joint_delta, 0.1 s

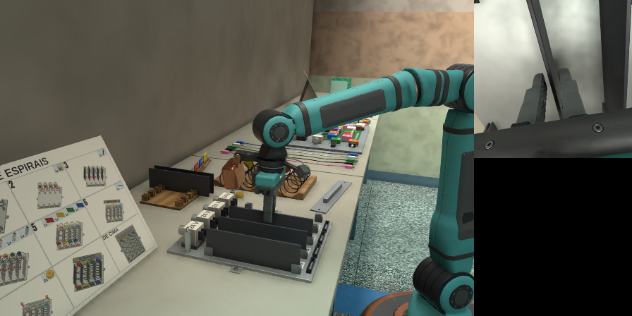R joints -23 -1 106 0 76 35, 591 225 917, 0 0 -100, 21 98 0, 17. Base. Camera 543 1214 1348, 13 -95 -27, -99 -14 2

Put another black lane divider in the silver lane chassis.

R534510447500543467500 B500500500
